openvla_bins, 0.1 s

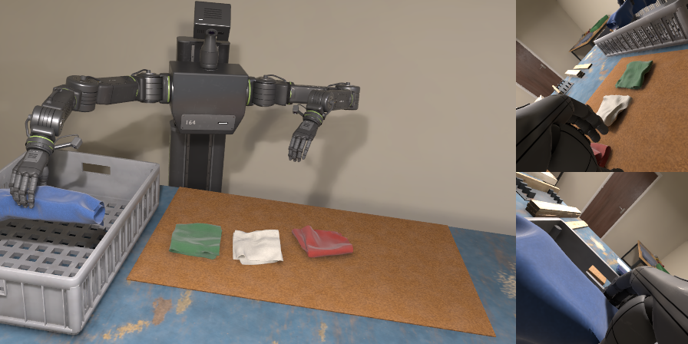R -527 66 1237, -10 97 20, -1 20 -98, 57, tips 16 -1 105, 17 69 106, 3 68 106, -10 68 102, -23 63 91. L 119 -51 1659, -18 95 27, 42 -17 89, 40, tips 13 -13 104, 18 -66 105, 3 -65 105, -11 -66 102, -23 -68 92. Base. Camera 807, 10 -90 -41

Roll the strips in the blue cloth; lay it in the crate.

127 136 129 127 128 128 135 128 128 128 128 128 128 128 128 128 128 128 128 128 128 128 128 128 128 128 128 128 127 128 128 128 128 128 128 128 128 128 128 128 128 128 128 128 128 128 128
